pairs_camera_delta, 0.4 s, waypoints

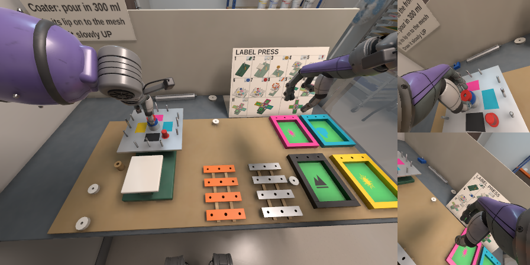R 285 -89 383, 0 65 76, -30 -73 62, 39, tips 15 20 124, 24 74 125, 6 73 125, -10 40 66. L -164 -54 449, 1 64 77, 40 70 -59, 31, tips 15 -24 124, 24 -70 125, 7 -69 125, -10 -40 66. Base. Head -2 50. Camera 462, 0 -65 -76

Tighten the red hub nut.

R: position x=+1 y=+1 z=+0 rotation rx=+0.0 ry=+0.3 rz=+0.3 thumb thumb_x=+0 thumb_y=+0 thumb_z=+0 index index_x=+0 index_y=-1 index_z=+0 middle middle_x=+0 middle_y=+0 middle_z=+0 ring ring_x=+0 ring_y=+0 ring_z=+0 | L: position x=+0 y=-1 z=+0 rotation rx=-0.3 ry=-28.1 rz=-32.9 grip=+1 thumb thumb_x=+0 thumb_y=+0 thumb_z=+0 index index_x=+0 index_y=+0 index_z=+0 middle middle_x=+0 middle_y=+0 middle_z=+0 ring ring_x=+0 ring_y=+0 ring_z=-1 | base forward=+0 left=+0 turn_left=+0.0 | head pan=-1.0 tilt=-0.1
